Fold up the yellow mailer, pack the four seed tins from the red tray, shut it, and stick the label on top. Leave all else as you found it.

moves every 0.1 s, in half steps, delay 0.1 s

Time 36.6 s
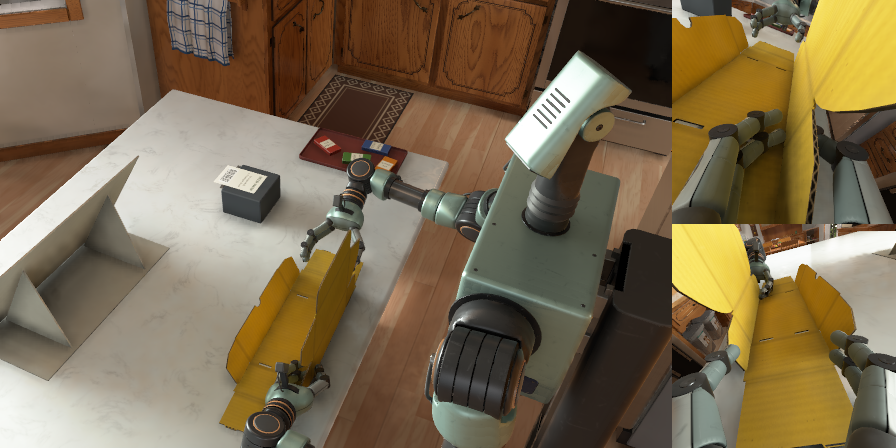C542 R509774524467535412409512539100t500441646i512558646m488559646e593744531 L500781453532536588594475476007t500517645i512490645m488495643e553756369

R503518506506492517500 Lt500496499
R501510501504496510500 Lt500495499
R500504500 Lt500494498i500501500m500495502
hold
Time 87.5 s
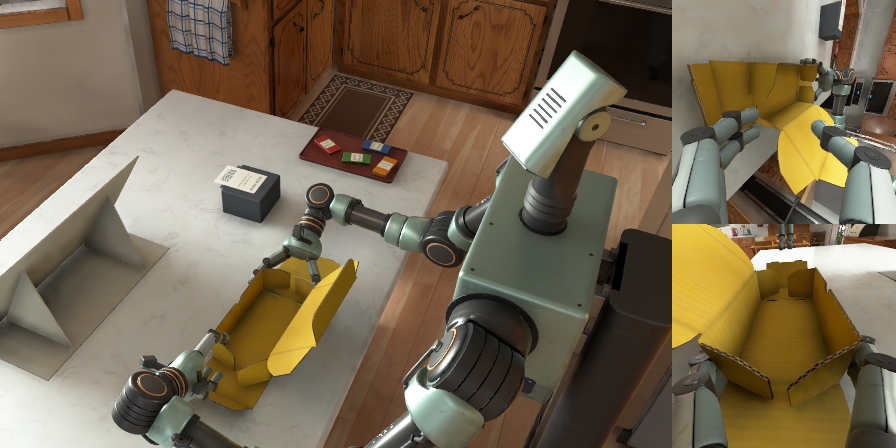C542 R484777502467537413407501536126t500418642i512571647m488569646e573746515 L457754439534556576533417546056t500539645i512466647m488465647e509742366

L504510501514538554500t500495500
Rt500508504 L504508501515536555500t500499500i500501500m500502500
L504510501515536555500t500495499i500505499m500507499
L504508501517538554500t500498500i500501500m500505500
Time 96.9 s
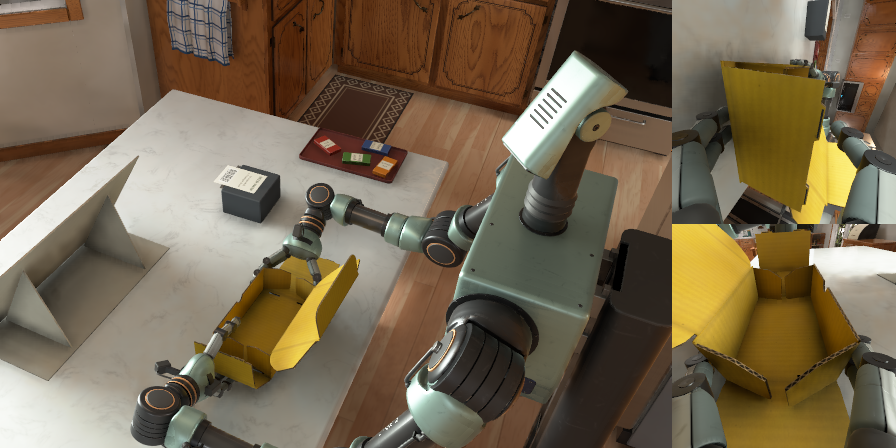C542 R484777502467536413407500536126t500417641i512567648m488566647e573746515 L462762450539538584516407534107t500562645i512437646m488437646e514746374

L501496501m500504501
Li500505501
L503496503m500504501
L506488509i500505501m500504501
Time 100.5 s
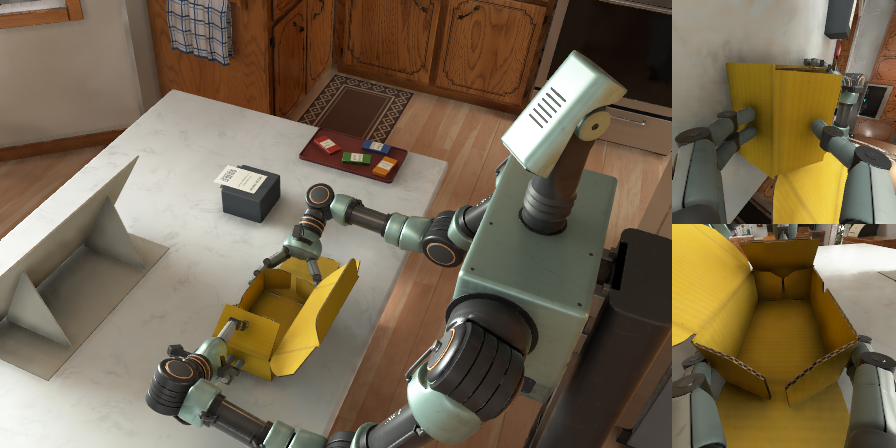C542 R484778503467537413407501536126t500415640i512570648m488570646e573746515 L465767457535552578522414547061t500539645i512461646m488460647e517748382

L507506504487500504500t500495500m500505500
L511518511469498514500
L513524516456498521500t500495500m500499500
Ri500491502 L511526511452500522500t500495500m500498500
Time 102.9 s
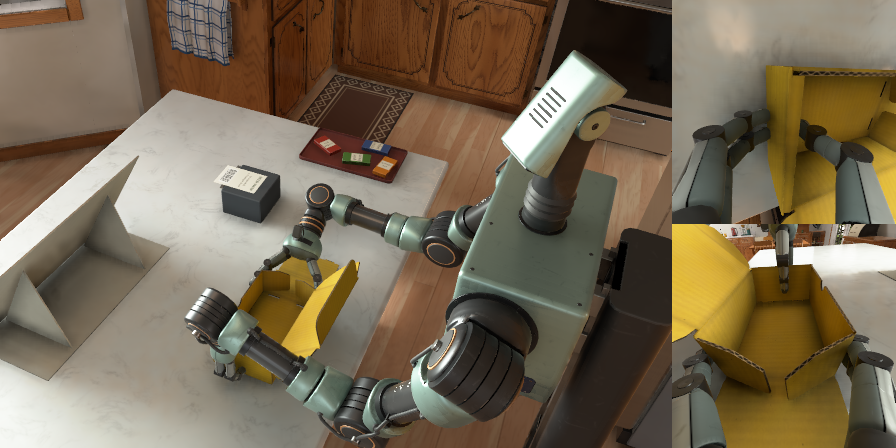C542 R484778503467537413407500536126t500416641i512569649m488570646e573746515 L465778457514594531538466586022t500518644i512479645m488479645e526747407

Lt500490497i500509498m500512497
Ri500496501 Lt500489497i500509498m500512497
Ri500496501 L503496500t500489496i500510497m500513496
Rt500506503 Lt500489496i500511497m500513496
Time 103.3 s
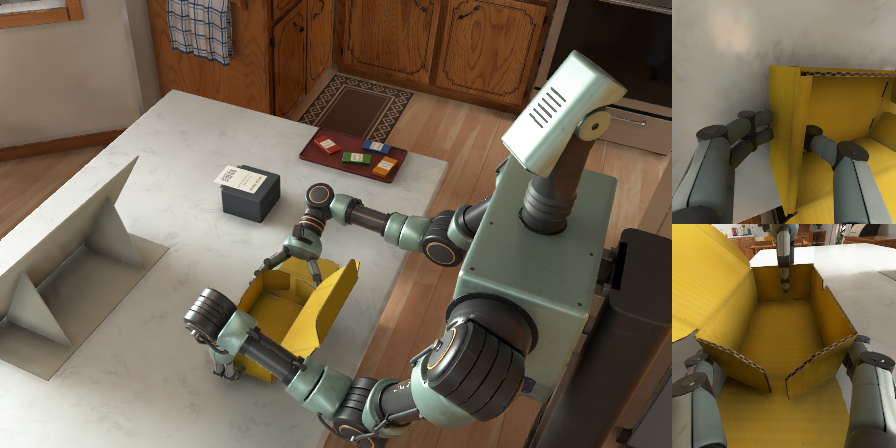C542 R485778503467537413407500536126t500416641i512569648m488570646e573746515 L465778457514594531538466586015t500515643i512482645m488482645e526747407

Ri500497501 Lt500488495i500512496m500514495
Lt500488495m500515495
L503498500t500487494i500512496m500515495
L503500497t500486494i500513496m500516495
Lt500485493i500514495m500516494
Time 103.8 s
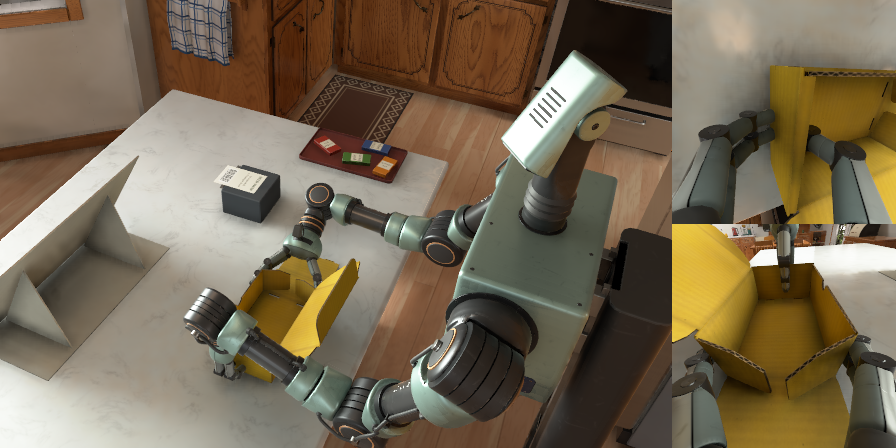C542 R485778503467537413407500535126t500416641i512569648m488570646e573746515 L465778457514594531538466586012t500513643i512483645m488484645e526747407

Rt500505502i500497501 L501500499t500483492m500517494
L501500499
L501502499t500481491i500515494m500518493
Ri500497501
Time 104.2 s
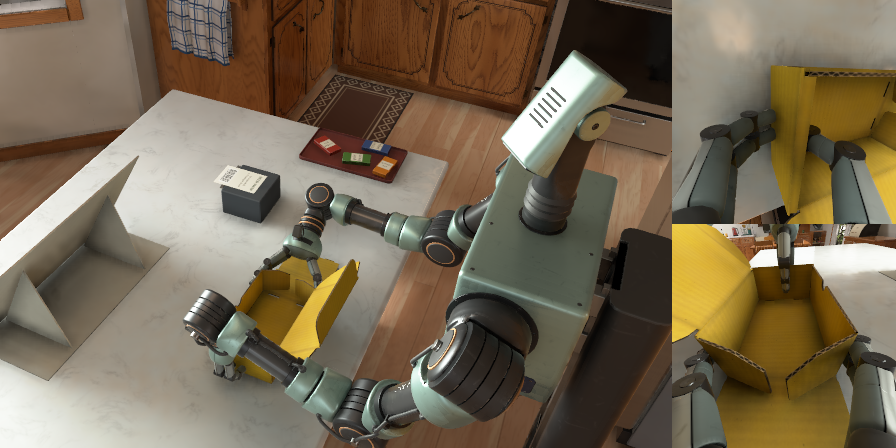C542 R485778503467537413406500535126t500417641i512569648m488570646e573746515 L465779456514594531538466586011t500513643i512484645m488485645e526747406

hold
hold
Rt500505503 L506496500t500486494i500511496m500513495
L507494501501498499500t500496499i500503499m500504499
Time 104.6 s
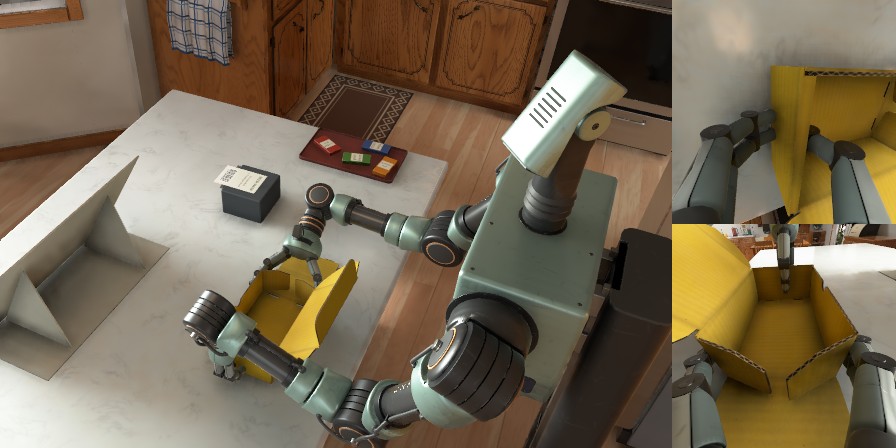C542 R484778503467537413407501536126t500417641i512570648m488570646e573746515 L465779456514594531538466586011t500513643i512484645m488485645e526747406

Rt500506503 L508498503t500501500i500499500m500499500
L507504504t500503500i500498500m500498500
L506508503
L504508501500500500500
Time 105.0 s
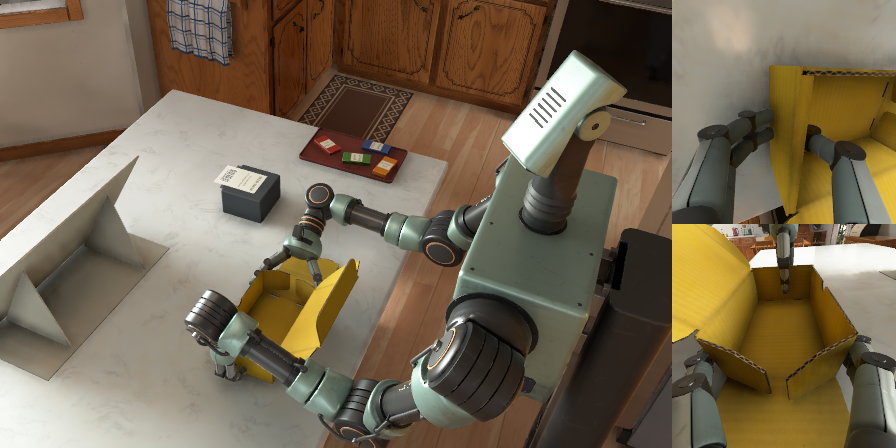C542 R485778503467537413406501535126t500417641i512570648m488570646e573746515 L465779457514594531538466586016t500514644i512481645m488482646e527747406

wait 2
Rt500506503
hold
Lt500500502i500497501m500499501
L501500499t500499502m500498501
Ri500497502 L500500497503500500500t500498501
L500500494507500499500t500496500
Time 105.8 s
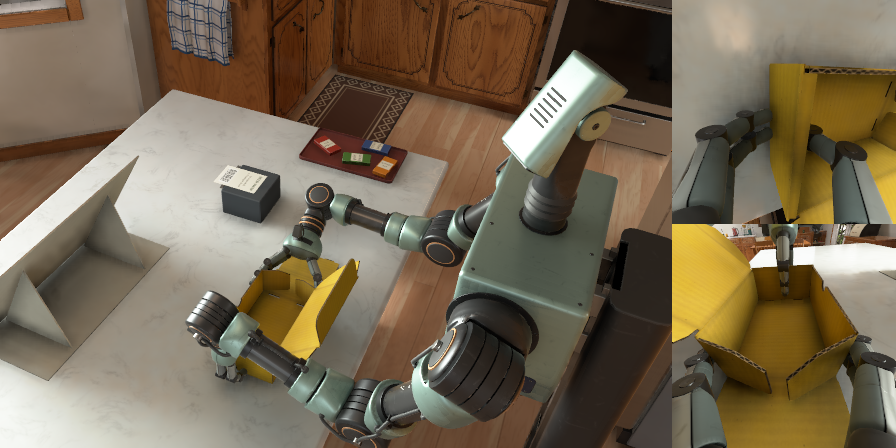C542 R485778503467537413406501535126t500417641i512570648m488570646e573746515 L466780457514594531538466586019t500516645i512479646m488480647e527747406

Rt500506503i500496502 L499498493510500496500t500495500
L499498490511500494500
Ri500494502 L497500491511500494500t500499500m500501500
L499500493510500496500t500491495i500507498m500508497
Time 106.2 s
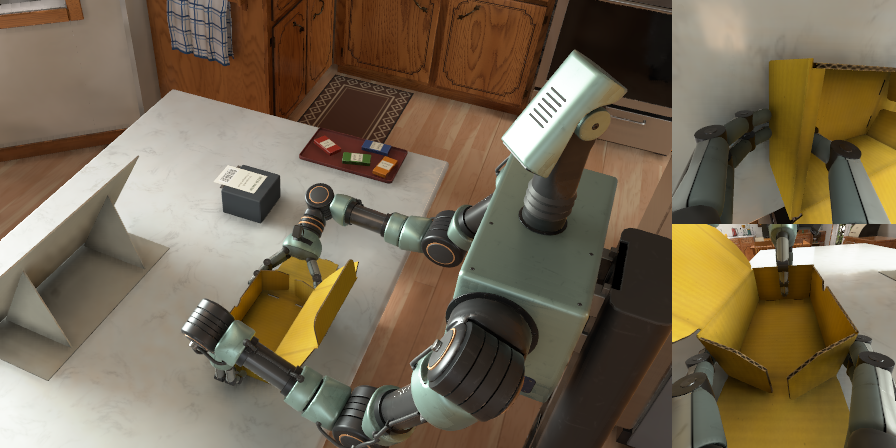C542 R484778502467537413407501536126t500418642i512572648m488570646e573746515 L465780456516592537537460584017t500512646i512478646m488479647e526748402

Ri500493502m500499500 L499500493507500499500t500482490i500514495m500516494
L500500494t500476486i500519493m500520492
Rt500504502i500493502 Li500516494
Li500515495
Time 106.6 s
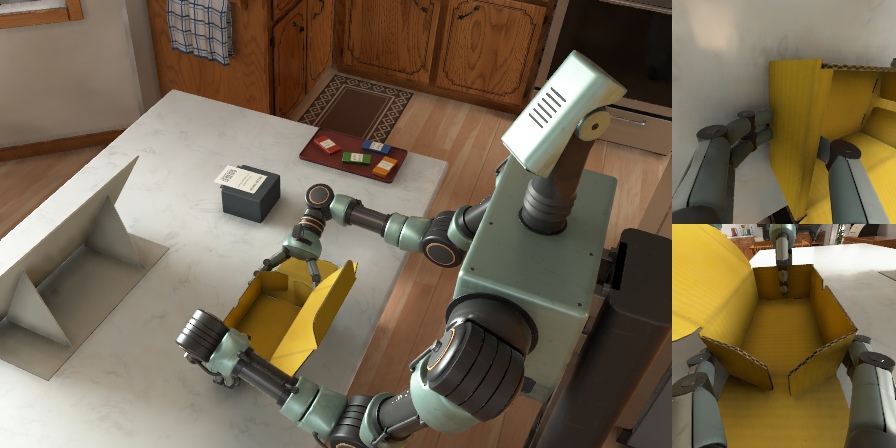C542 R484778502467537413407501536126t500419642i512570648m488570646e573746515 L465781455518589541536455582011t500511644i512482645m488482645e525749399

L501498499499500501500t500482490i500514495
Rt500503502m500499501 Lm500517494
hold
Rt500503501i500494501m500498501
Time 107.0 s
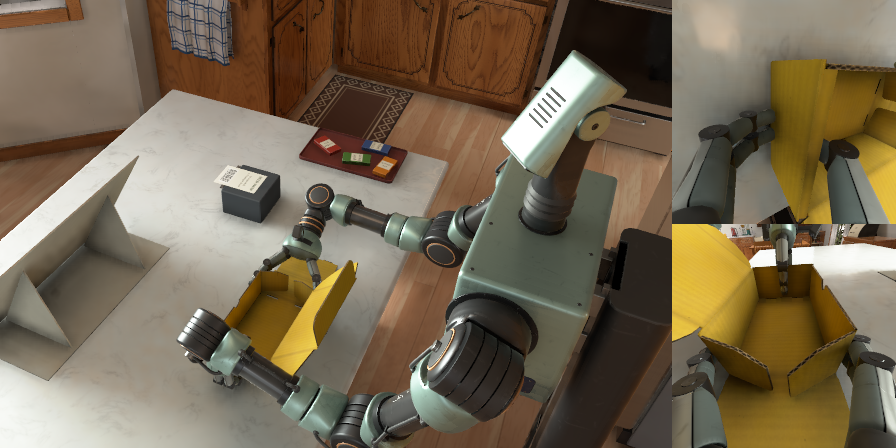C542 R484778502467537413407500536126t500418642i512570648m488570646e573746515 L465781455517590540536457582007t500508643i512484645m488484645e525749400

Rt500503501m500499500
Rt500499498i500499500m500504500
Rt500495495i500510494m500517493 L501496499497500500500
Rt500496496i500514493 L503496497496498501500
Rt500497498i500515493m500510495 L503496497496498501500
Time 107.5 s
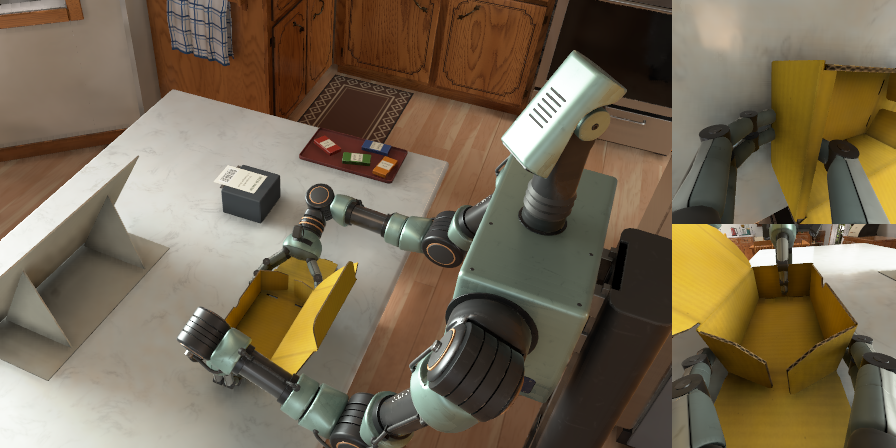C542 R484778502467537413407500536126t500416639i512572646m488578644e573746515 L465781455517591538537458583006t500507643i512484645m488484645e525748400

R504496501t500500501i500509496 L503498497496500501500i500515495m500517493
R510492516499502501500 L501498499496500501500
R518490530497504503500 L503498497494500503500
R525488543497506503500
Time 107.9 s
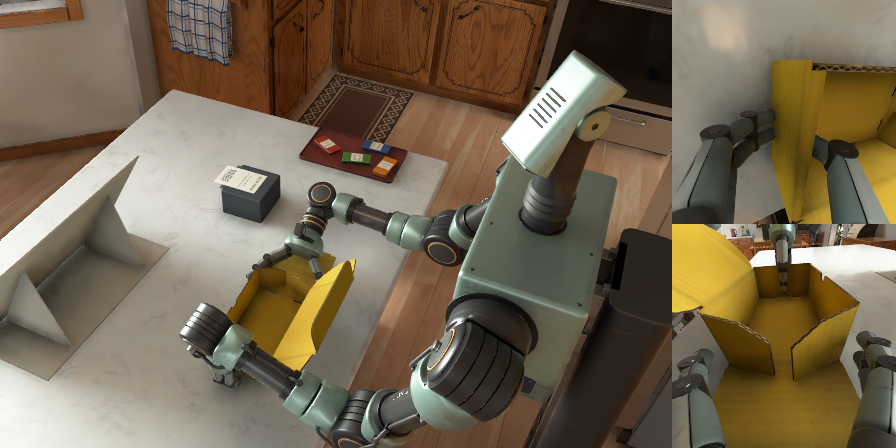C542 R485777505466537413407500537126t500414639i512584641m488584641e574746516 L465781455515592535536462585005t500507643i512484645m488484646e526748402

R527484547496506501500
R515480552499504501500
R498472552503502500500 Lt500483491i500516493m500518492
R477458537504500499500
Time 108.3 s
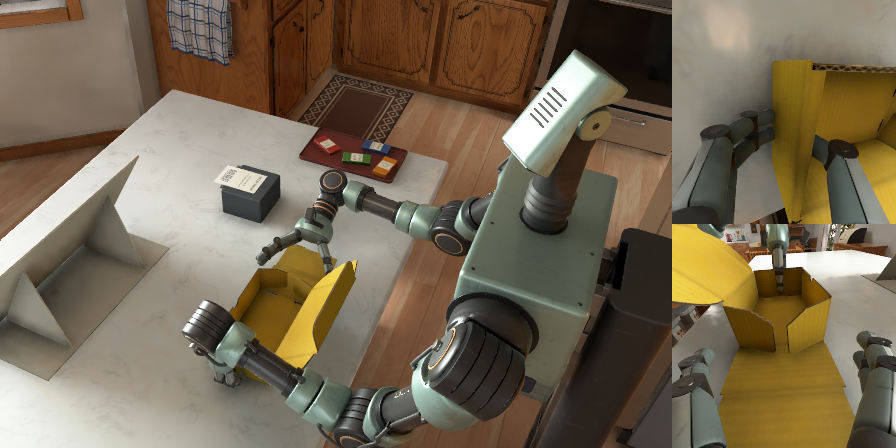C542 R489774516462535414408499540126t500415639i512584641m488584641e579745522 L465781454515593534537463585005t500507643i512484645m488484646e526748402

R463444517506500497500
R462438487506500497500 L500498497
R468440467509500497500
R480460472
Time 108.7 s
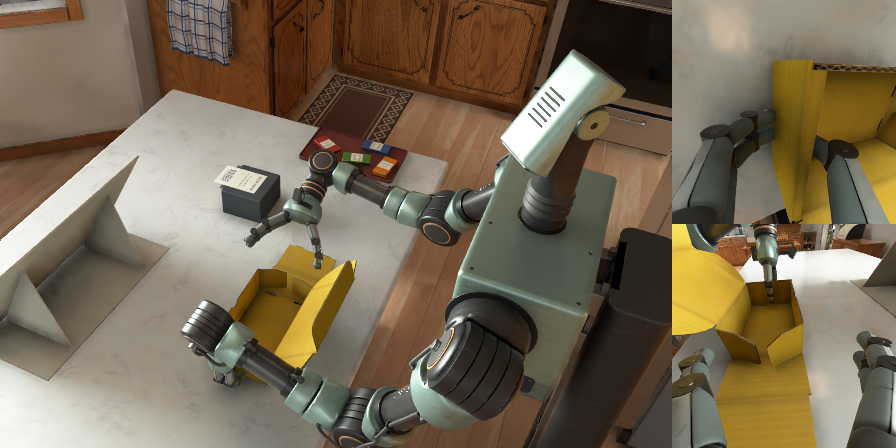C542 R482763518463539416408500540126t500415639i512584641m488584641e573741526 L465781455515593534537463585005t500507643i512484645m488484645e526748402

R494482489
hold
hold
R489502486t500507504i500496502m500494503
